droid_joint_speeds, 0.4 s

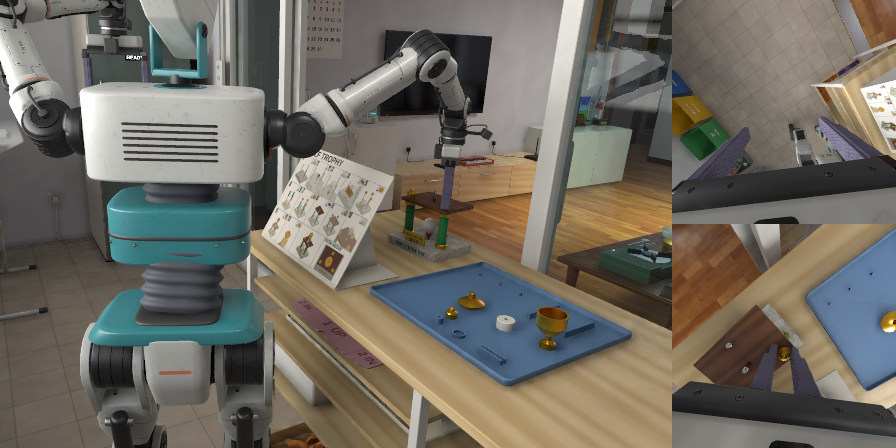R joints -12 126 -32 78 -39 62 77, 327 -655 156, 0 0 -100, -94 33 0, 25. L joints 141 31 -123 77 -49 99 -143, 476 223 383, 0 0 -100, 0 -100 0, 128. Torso joints 391. Base. Camera -1091 -178 567, 94 -12 -32, -11 -99 5

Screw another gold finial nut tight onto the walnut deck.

[-0.32, 0.27, -0.18, -0.03, 0.60, -0.15, 1.74, 0.87, 0.00, 0.00, 0.00, 0.00, 0.00, 0.00, 0.00, 0.00, 0.000, 0.000, 0.000, 0.000]
